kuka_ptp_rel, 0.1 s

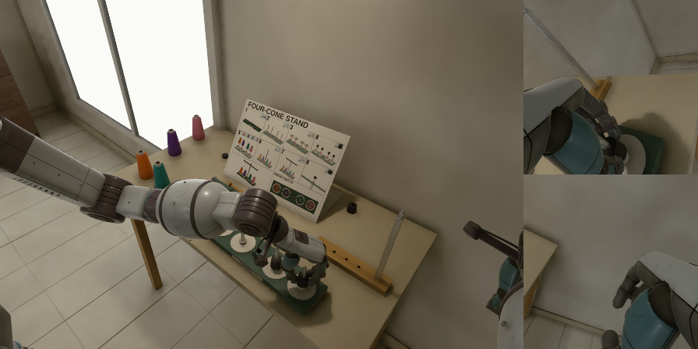R joints 88 68 -79 90 66 -49 28, 776 -497 243, -1 -1 -100, 100 0 -1, 20, tips 24 30 133, 25 87 135, 9 54 93. L joints 46 12 -56 103 13 -74 29, 601 -162 69, 2 0 -100, -85 53 -2, 21, tips 22 -37 153, 34 -78 155, 9 -78 154. Torso joints 520. Base. Camera 204 -492 789, 49 62 -61, 79 -61 1

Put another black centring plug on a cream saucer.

R: GRIP(20.7)
L: PTP_REL {A1 -0.07, A2 0.03, A3 -0.02, A4 -0.03, A5 -0.04, A6 0.09, A7 0.01}
L: GRIP(5.9)
